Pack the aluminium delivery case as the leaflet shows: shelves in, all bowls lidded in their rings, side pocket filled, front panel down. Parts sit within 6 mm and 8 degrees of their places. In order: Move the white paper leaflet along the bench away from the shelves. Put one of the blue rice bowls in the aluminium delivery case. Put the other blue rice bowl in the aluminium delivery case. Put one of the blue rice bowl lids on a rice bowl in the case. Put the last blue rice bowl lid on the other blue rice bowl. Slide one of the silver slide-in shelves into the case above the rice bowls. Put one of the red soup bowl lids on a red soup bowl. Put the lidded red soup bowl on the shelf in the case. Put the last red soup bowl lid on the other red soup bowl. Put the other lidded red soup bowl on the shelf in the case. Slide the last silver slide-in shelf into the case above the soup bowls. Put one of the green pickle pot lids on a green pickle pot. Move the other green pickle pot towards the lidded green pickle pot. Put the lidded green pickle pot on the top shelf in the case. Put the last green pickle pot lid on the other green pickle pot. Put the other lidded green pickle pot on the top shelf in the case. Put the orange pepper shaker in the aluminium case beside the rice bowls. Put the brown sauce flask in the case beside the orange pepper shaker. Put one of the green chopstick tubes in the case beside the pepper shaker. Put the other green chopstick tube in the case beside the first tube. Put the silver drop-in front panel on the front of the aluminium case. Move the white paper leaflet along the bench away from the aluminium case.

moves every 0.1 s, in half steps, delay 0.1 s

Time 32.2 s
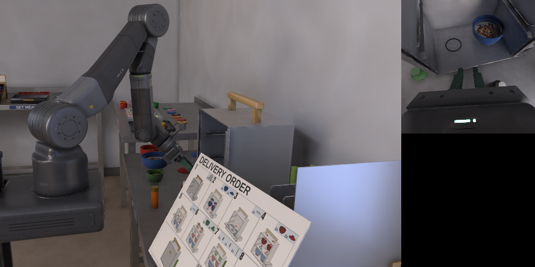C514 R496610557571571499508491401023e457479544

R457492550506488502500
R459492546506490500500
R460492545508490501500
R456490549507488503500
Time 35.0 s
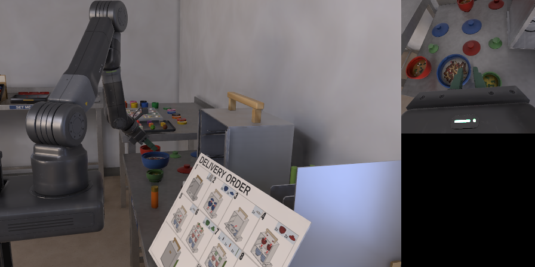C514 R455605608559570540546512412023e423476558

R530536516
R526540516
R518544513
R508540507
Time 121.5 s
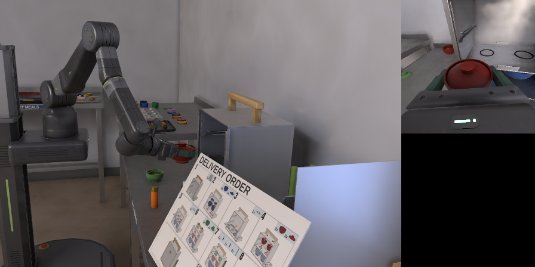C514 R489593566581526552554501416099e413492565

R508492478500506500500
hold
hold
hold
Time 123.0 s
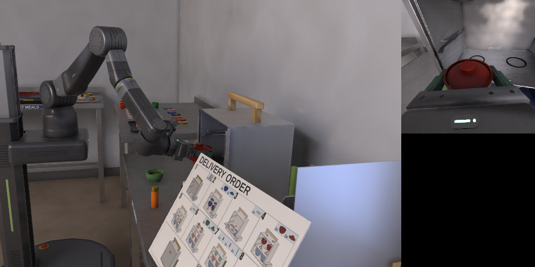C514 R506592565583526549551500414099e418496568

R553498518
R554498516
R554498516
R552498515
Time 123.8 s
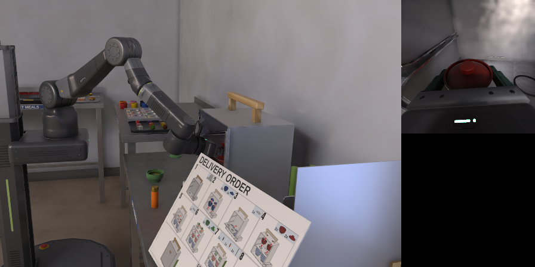C514 R531593572583526549551500414099e430504576

R536498511
R521500506
R507506503
R497504501
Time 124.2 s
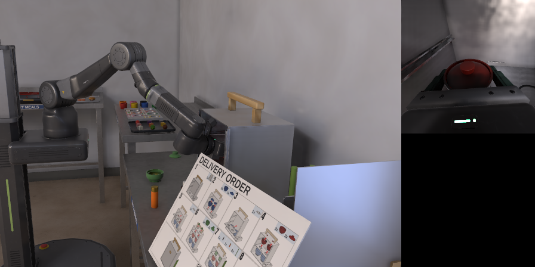C514 R538594574583526549551500414099e433508578

hold
hold
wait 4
R497494503
hold
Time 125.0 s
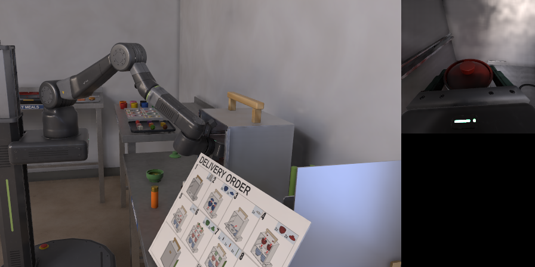C514 R538594574583526549551500414099e434509578

hold
R497498501
R497498501500500500511
R497498501
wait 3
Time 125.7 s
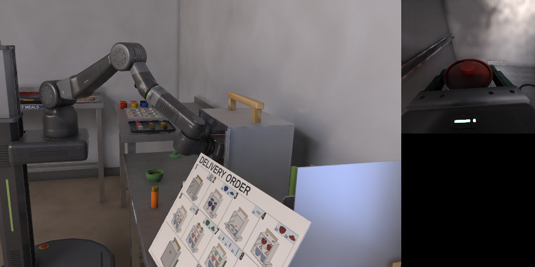C514 R538594574583526549551500414099e434508578

hold
hold
hold
hold
hold
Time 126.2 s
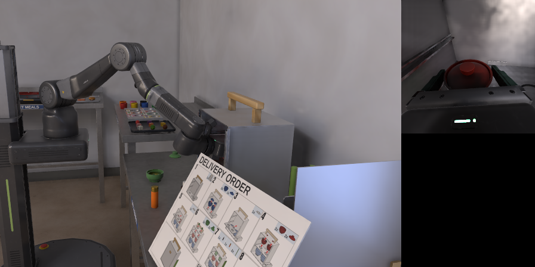C514 R538594574583526549551500414110e434508578

R485496494
R470494484
R455494477
R447494476
R437496474
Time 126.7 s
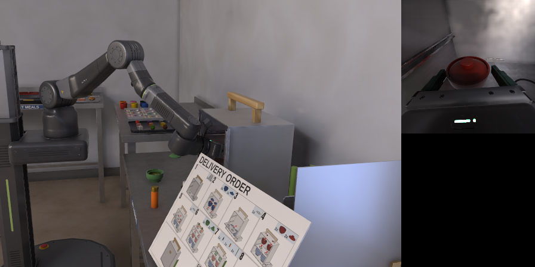C514 R532594571583526549550500414110e431506576

R430498471
R426498470
R426496470
R427498473
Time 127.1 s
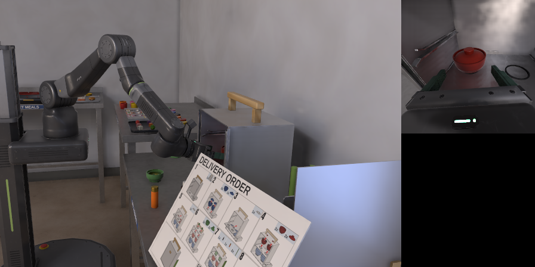C514 R518593564583526549550500414110e424501570

R433498475
R446498480
R461500485
R479498494
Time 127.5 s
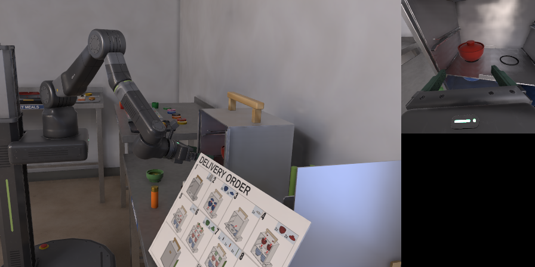C514 R504593558583526549550500414110e417498565

R492498499
hold
hold
hold
hold
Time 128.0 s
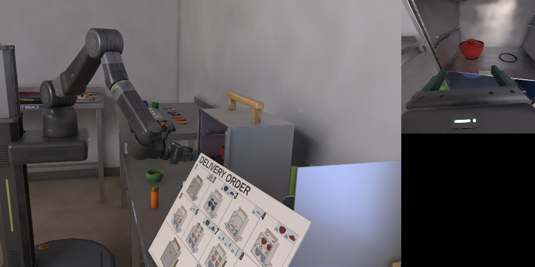C514 R501593557583526549551500414110e416498564

R489494517500500500460
R479490539499502502460
R469486561498502506460
R460484577495504507500
R456482588495504509460
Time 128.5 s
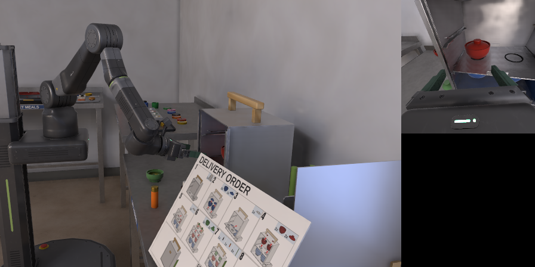C514 R497592565583528548550501413106e415492568

R456482595496504511466
R464484595494506515500
R477490596493508519500
R503500595492510521500
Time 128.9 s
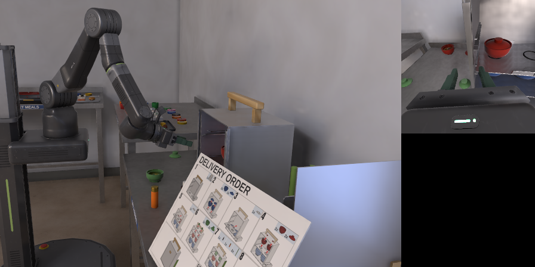C514 R489589584583537543545501411050e412479580

R533510589490512520500
R559520576490510520500
R575524562494508517500
R583526552494508515500
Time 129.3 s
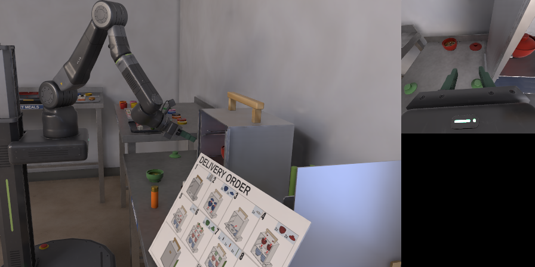C514 R495591603579552533538501407050e415473597

R586524545495506513500
R585524536495506509500
R583524529495506507500
R579522523497504507500
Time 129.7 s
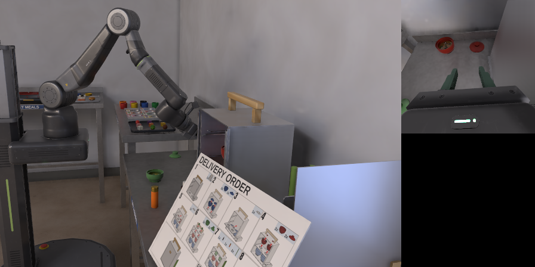C514 R514597613575560527533501406050e426478608

R572520519497504507500
R568518513496504505500
R567518510496504505500
R566518506498504506500
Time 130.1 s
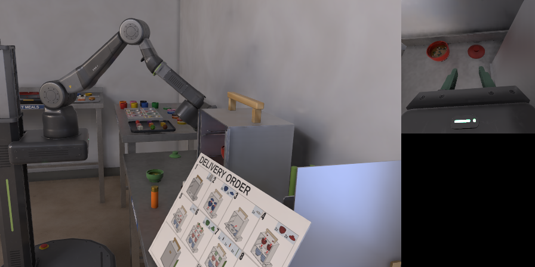C514 R531602617572565524531501405050e434487616

R564516505499502504500
R561516502497502503500
R558516498497504503500
R559516497499504504500
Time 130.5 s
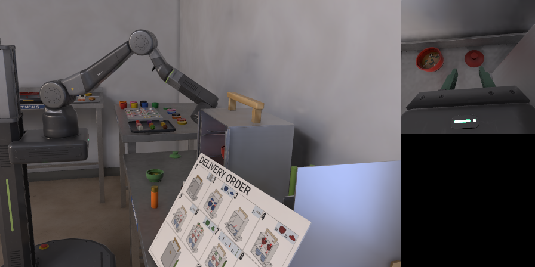C514 R546606618570568522529501404050e442497621

R557514496499502504500
R548512497
R537510497497502501500
R520504499
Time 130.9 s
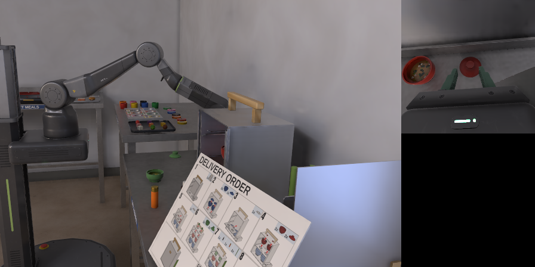C514 R558610617568570520528500404050e448508623

hold
hold
R497498501
hold
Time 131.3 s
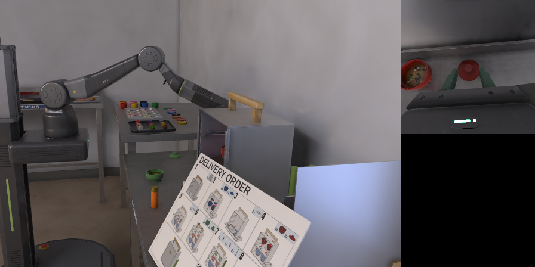C514 R561611617568571519527500404050e449511624

hold
hold
R505512504
R515526506
R521536508
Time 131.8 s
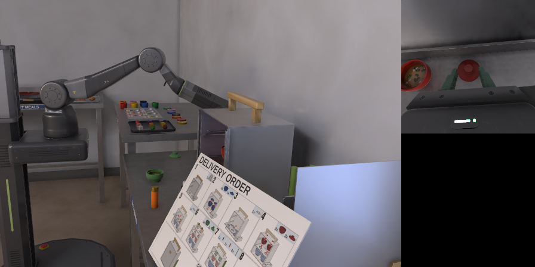C514 R562613617568571519527500404050e449513624

R522538508
R520536510
R518532509
R515528506
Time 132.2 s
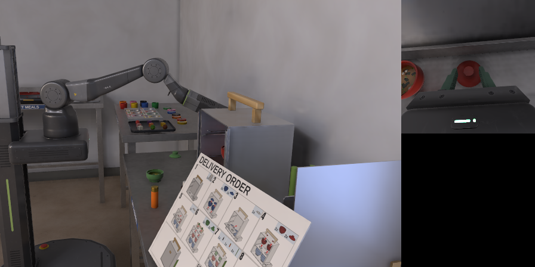C514 R567621619568571519527500404050e453523625

R511526504
R507522503
R506516502
hold
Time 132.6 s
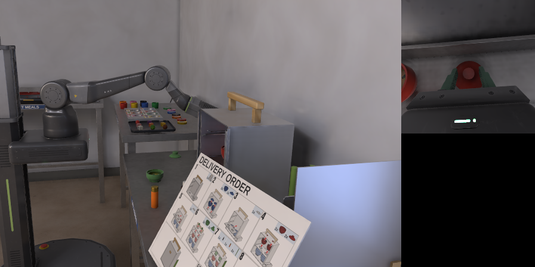C514 R570627620568571519527500404050e455531626

R499500502
hold
hold
R498496499502500501460
R498496499502500501460
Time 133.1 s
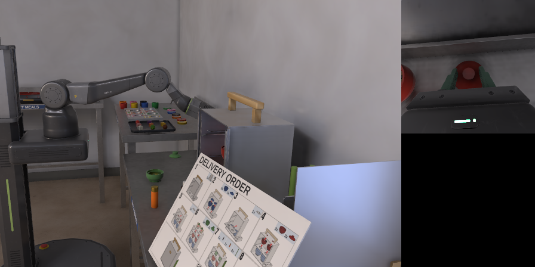C514 R571628620568571519527500404050e455533626

R497498501500500500460
hold
R497498501500500500471
hold
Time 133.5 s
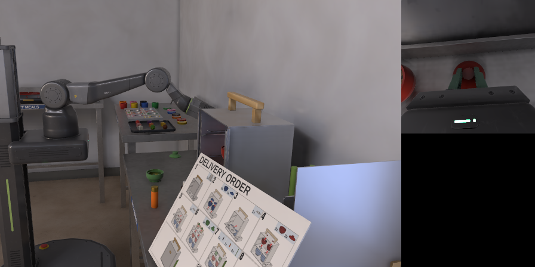C514 R571628620568571519527500404028e455533625

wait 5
R497482501
R497466503
R495456513501494498500
R490456526500488500500
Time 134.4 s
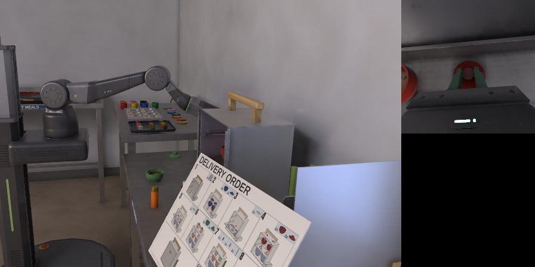C514 R571625620568571519527501404027e455530625

R487460534500484500500
R486466537500482500500
R487466540500480500500
R486466544500478500500
